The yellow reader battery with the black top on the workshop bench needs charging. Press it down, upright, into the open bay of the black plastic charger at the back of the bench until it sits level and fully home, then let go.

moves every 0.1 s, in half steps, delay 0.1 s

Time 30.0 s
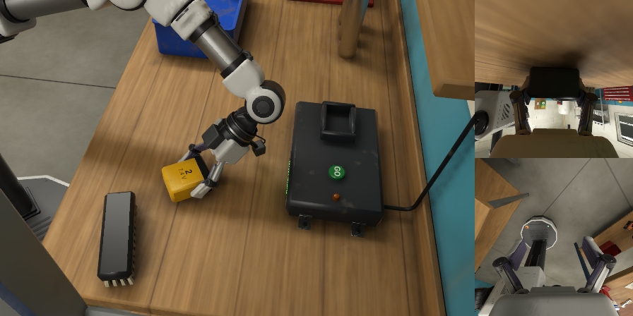C552 R343606273500600500419500441096e296548337 L479675374435571473538500408067e456598426

L497442500500502493500
L498434503501504484500
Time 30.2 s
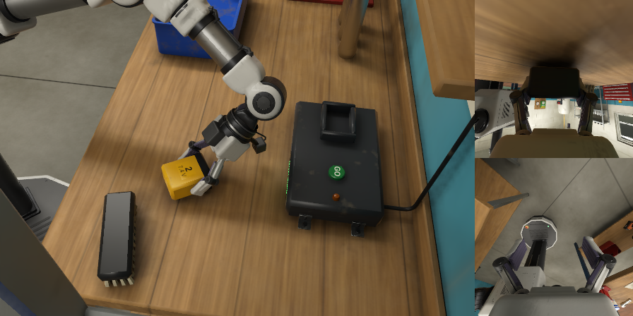C552 R343606273500600500419500441096e296548337 L479672374435571473539500408067e455596427

L502424504503508475500
L510420507505510469500
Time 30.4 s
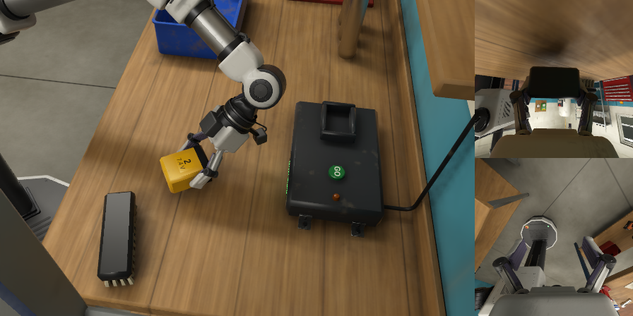C552 R343606273500600500419500441096e296548337 L479665374438574474537499407067e453590429

L520422509505510465500
L532426513504510463500
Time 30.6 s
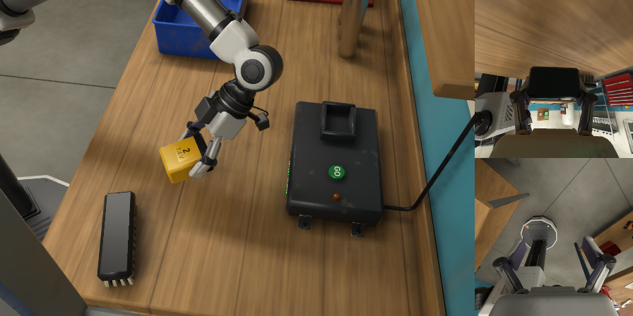C552 R343606273500600500419500441096e296548337 L480657375446581477534496406067e450584431

L548442519504510463500
L562458526505510465500
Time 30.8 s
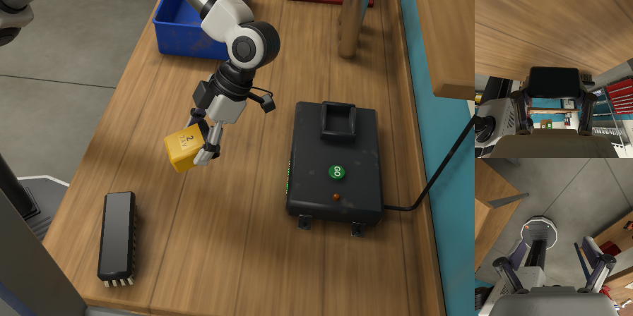C552 R343606273500600500419500441096e296548337 L485648376459589481529493404067e446577434

L573474529505510465500
L576484531504510463500
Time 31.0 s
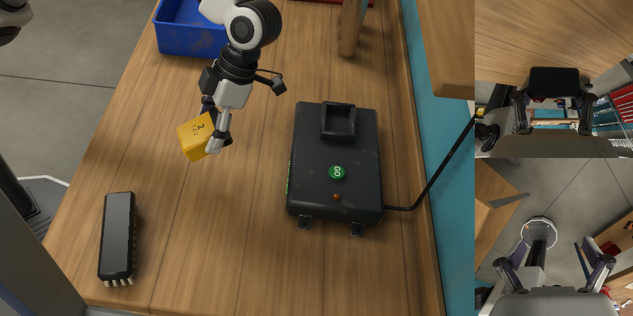C552 R343606273500600500419500441096e296548337 L492645379470594484524491403067e446576434

L576488531504510463500
L574492530504508463500
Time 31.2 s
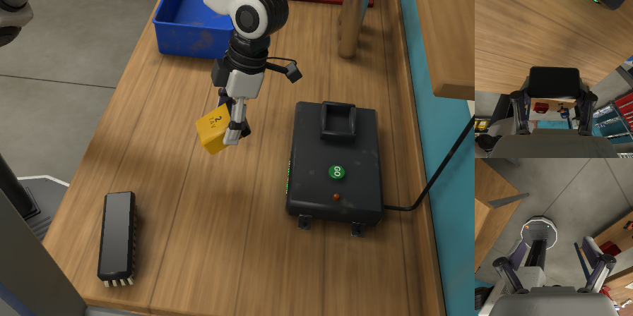C552 R343606273500600500419500441096e296548337 L500643382482597486519489402067e446577435

L574494530504508463500
L577496530505510462500
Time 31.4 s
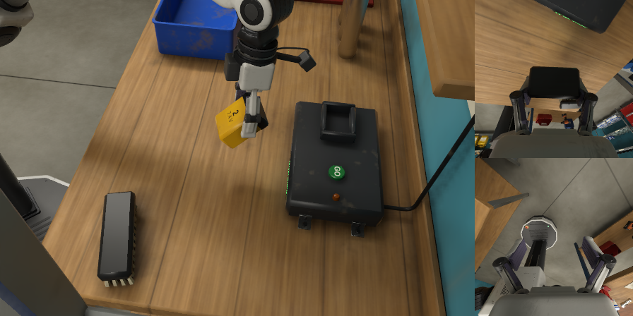C552 R343606273500600500419500441096e296548337 L507643385491599487516489402067e446577436

L579496531505510462500
L579498531505510462500
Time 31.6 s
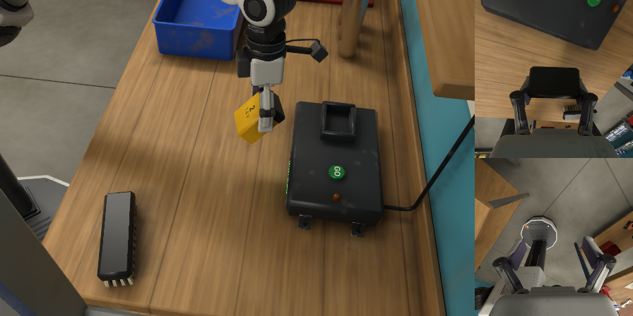C552 R343606273500600500419500441096e296548337 L515643388504599489511489401067e447577437

L576498531504510463500
L577498532504510463500
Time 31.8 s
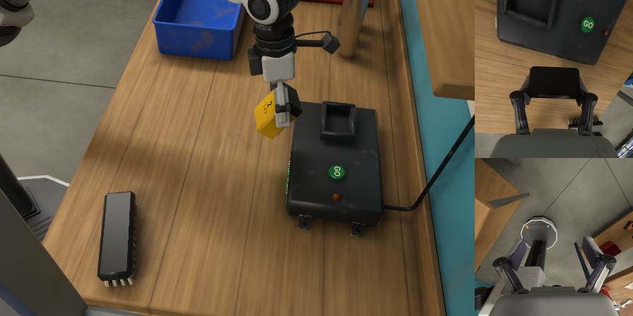C552 R343606273500600500419500441096e296548337 L525643392519598490505489401067e448579439

L576500531505510462500
L573500529505508462500
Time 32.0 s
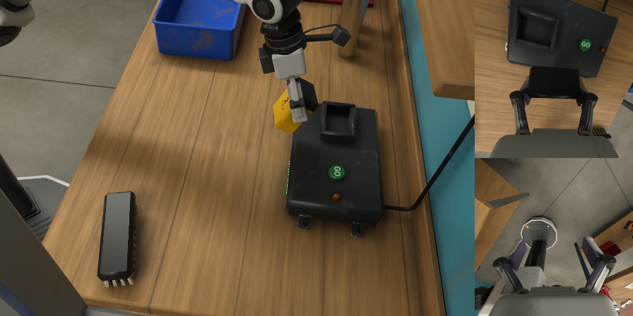C552 R343606273500600500419500441096e296548337 L532643394528595491501490401067e449580440

L565500526505508462500
L560502525504510463500
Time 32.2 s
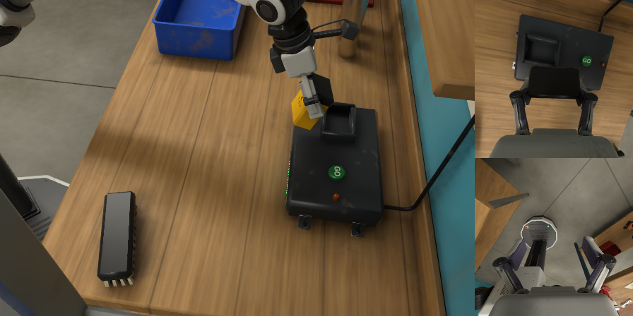C552 R343606273500600500419500441096e296548337 L540643397540591491497492400067e450581442

L553504522505510462500
L542510520504510463500
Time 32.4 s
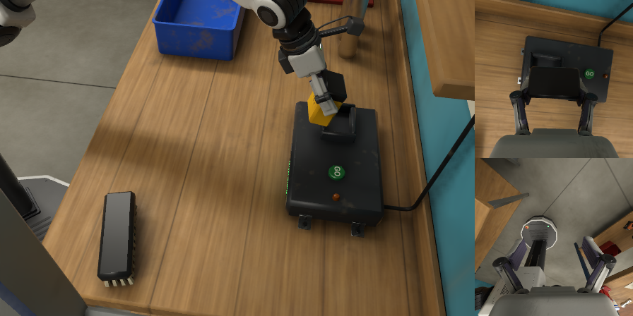C552 R343606273500600500419500441096e296548337 L547643400552585491492494400067e451583444

L528516512503508468500
L516520509502506477500
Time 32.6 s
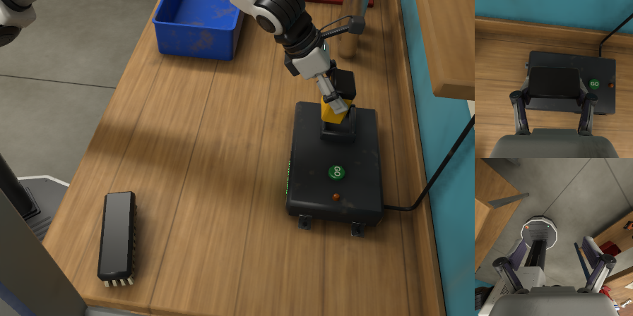C552 R343606273500600500419500441096e296548337 L552644402562578490488497401067e451584447

L505514503502504487500
hold
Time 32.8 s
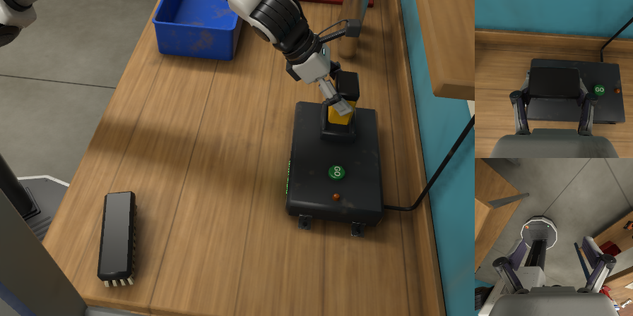C552 R343606273500600500419500441096e296548337 L554647403569572490486499401067e452585449

hold
hold
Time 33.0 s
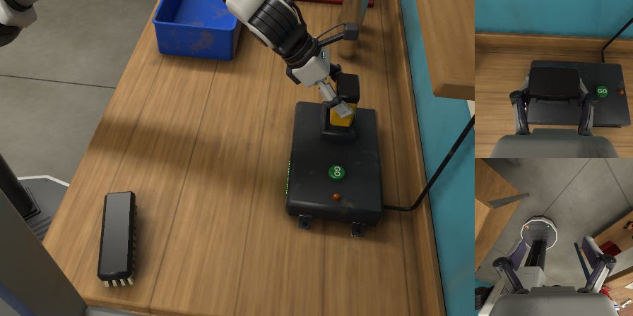C552 R343606273500600500419500441096e296548337 L555648403570571489485500401067e452586450

hold
hold
L495496504
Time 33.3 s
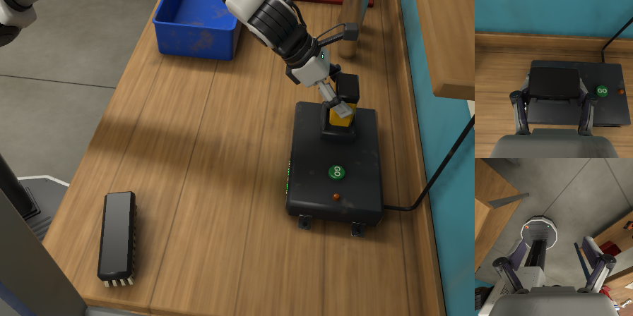C552 R343606273500600500419500441096e296548337 L554648403570571489485500401067e452586450

hold
hold
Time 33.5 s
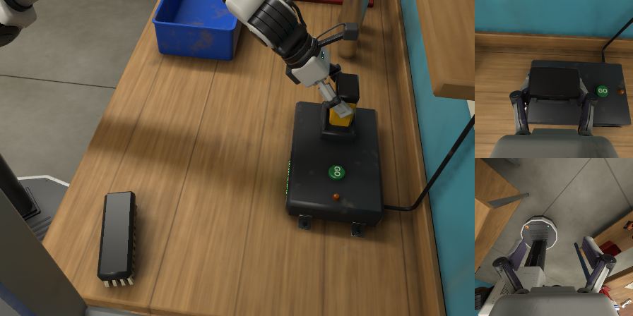C552 R343606273500600500419500441096e296548337 L554648403570571489485500401067e452586450

hold
L494502501
L494508498
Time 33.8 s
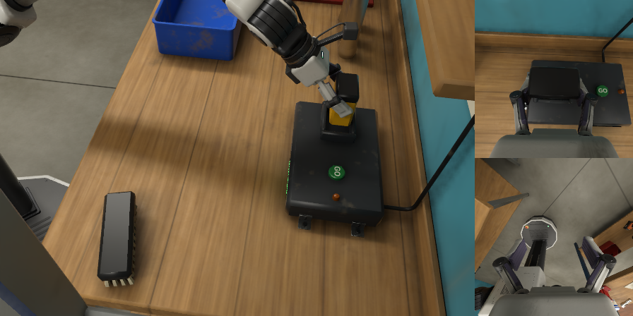C552 R343606273500600500419500441096e296548337 L554648403570571489485500401067e452586450

L496516499498498499500
L494520501
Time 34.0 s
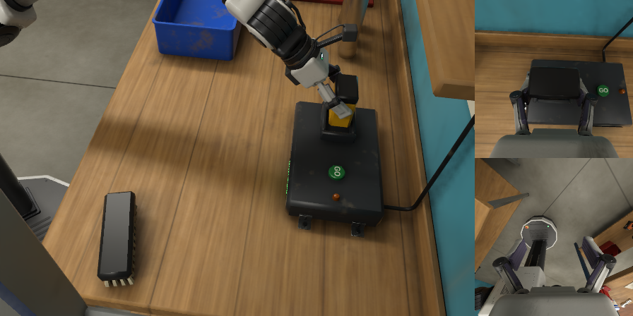C552 R343606273500600500419500441096e296548337 L554649403570571489485500401067e453586450

L494522501500500500500
L494522501
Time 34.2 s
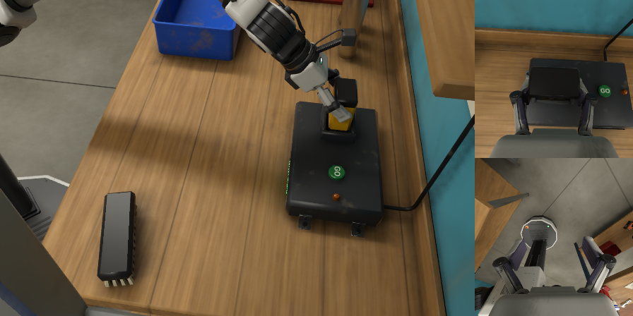C552 R343606273500600500419500441096e296548337 L554651403570570490486500401067e453587450

L496518502
L496514502
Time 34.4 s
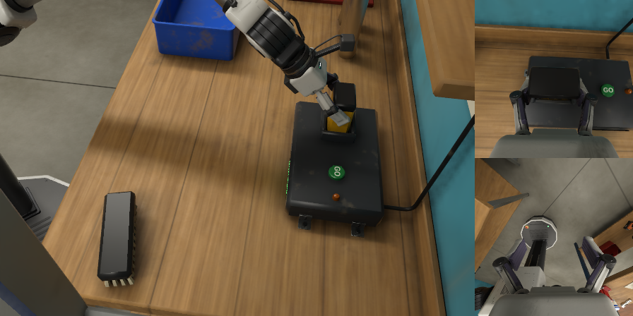C552 R343606273500600500419500441096e296548337 L554655403570571490485500401067e454589449

L494506501
hold
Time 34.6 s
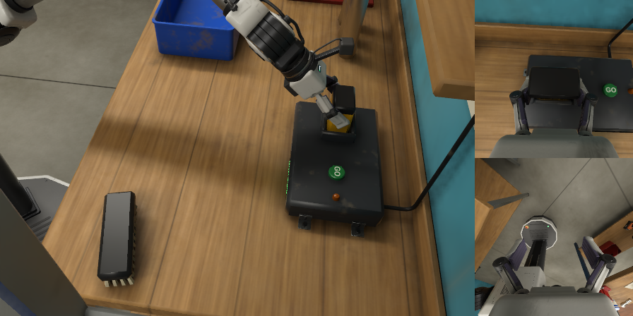C552 R343606273500600500419500441096e296548337 L554655403570570490485500401067e454589449

hold
hold
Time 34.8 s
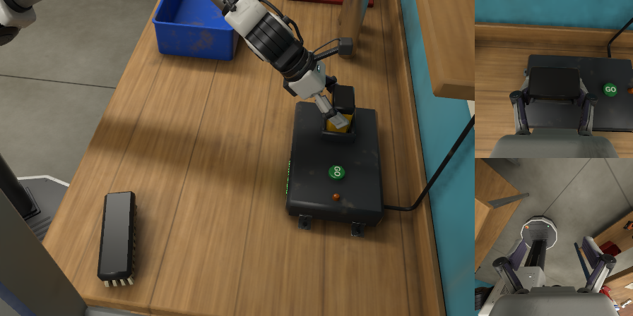C552 R342606273500600500419500441096e296548337 L554655403570570490485500401067e454589449

L497508500500500500529
hold
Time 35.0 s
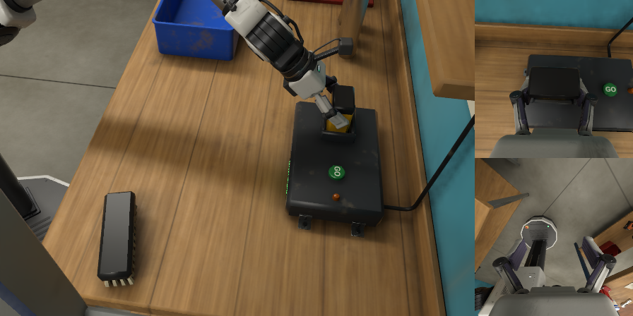C552 R343606273500600500419500441096e296548337 L554655403570570490485500401067e454589449

hold
L496496502
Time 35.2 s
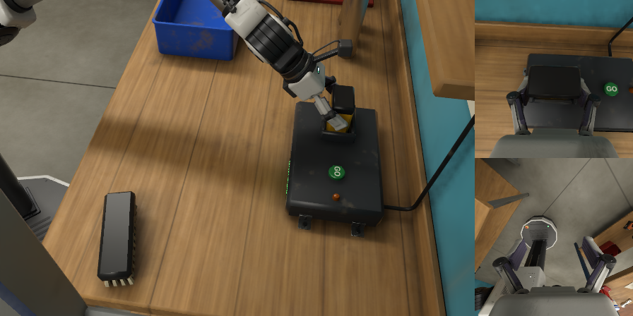C552 R343606273500600500419500441096e296549337 L554657403570570490485500401092e454589449

L492490504
L482474505
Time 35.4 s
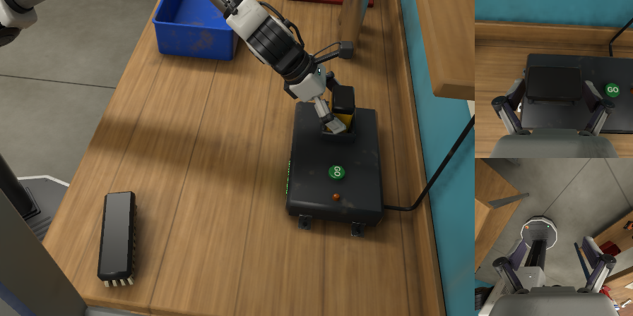C552 R343606273500600500419500441096e296549337 L554657403570570490485500401096e454589449

L472456505
L459440506
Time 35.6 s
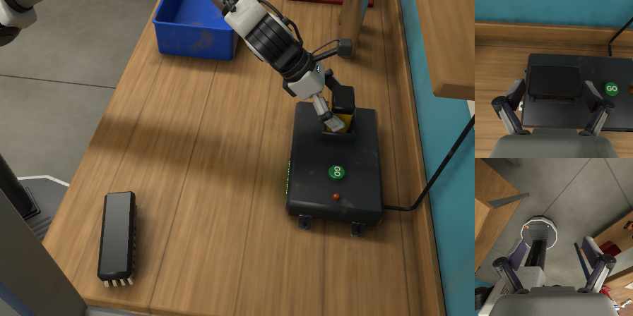C552 R343606273500600500419500441096e296548337 L553655403570570490485500401096e453588451

L450436509
L438444512
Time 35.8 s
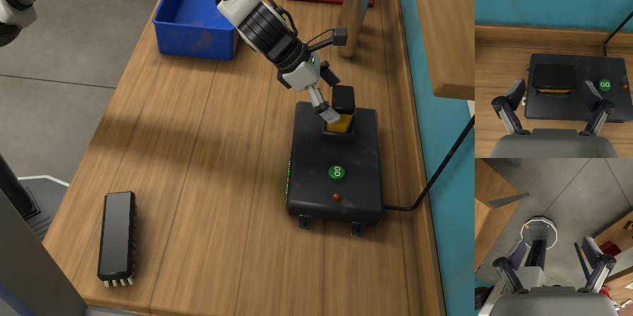C552 R343606273500600500419500441096e296548337 L550649404570570489485500401096e451585455

L431454515
L432466516
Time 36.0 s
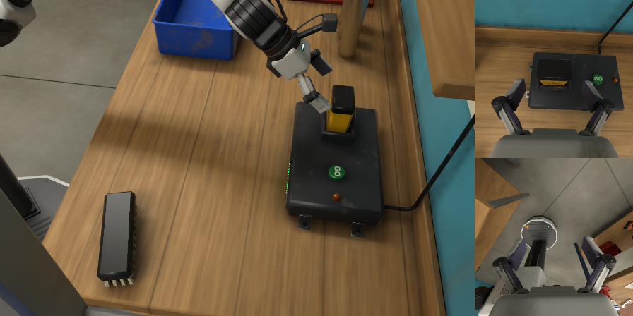C552 R343606273500600500419500441096e296548337 L542642405571570489485500401096e447581465

L442478513
L463488508
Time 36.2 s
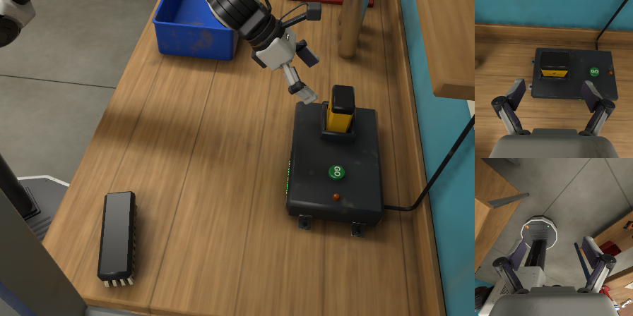C552 R343606273500600500419500441096e296548337 L537639406571570489485500401096e446581468

hold
hold
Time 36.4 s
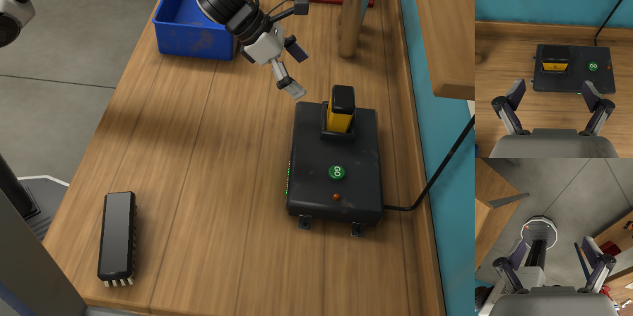C552 R343606273500600500419500441096e296549337 L533638407571570489485500401096e445581472

hold
hold
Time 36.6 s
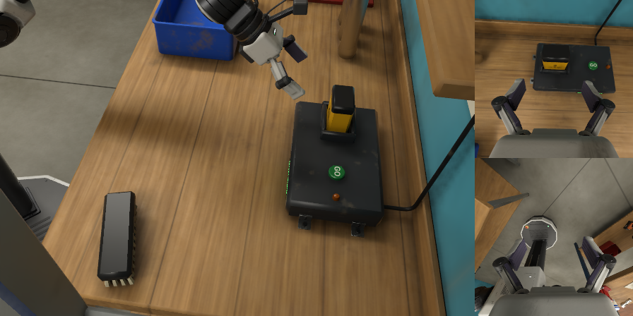C552 R343606273500600500419500441096e296549337 L533638407570570489485500401096e445581472

hold
hold
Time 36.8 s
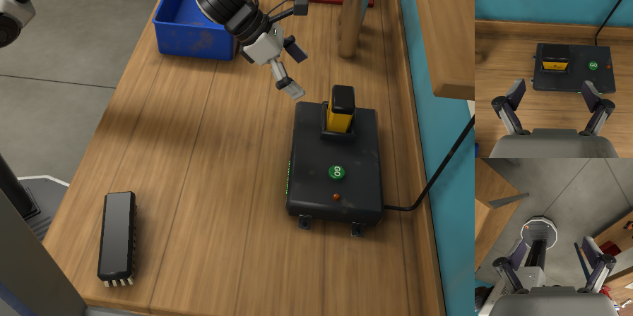C552 R343606273500600500419500441096e296548337 L532638407570570490485500401096e445580472

hold
hold
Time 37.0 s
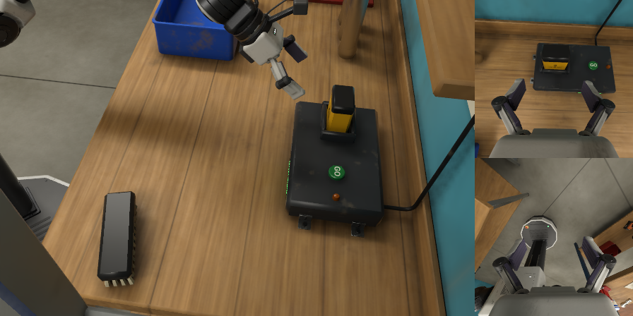C552 R343606273500600500419500441096e296548337 L532638407570570490485500401096e445581472

hold
hold
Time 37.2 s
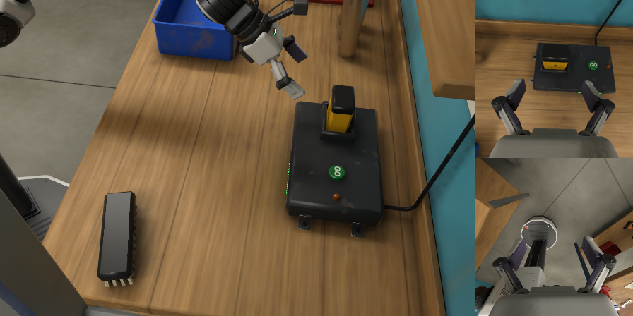C552 R343606273500600500419500441096e296548337 L532638407570570490485500401096e445580472

hold
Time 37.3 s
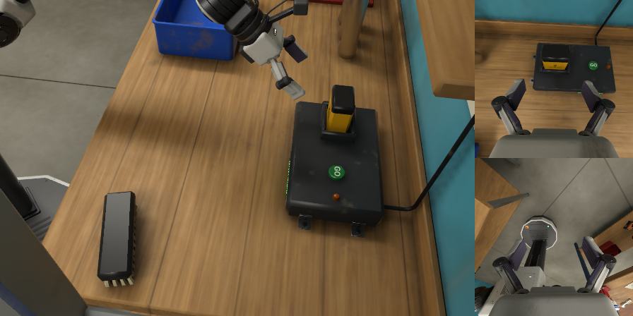C552 R343606273500600500419500441096e296548337 L532638407570570490485500401096e445580472

hold
hold
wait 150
done
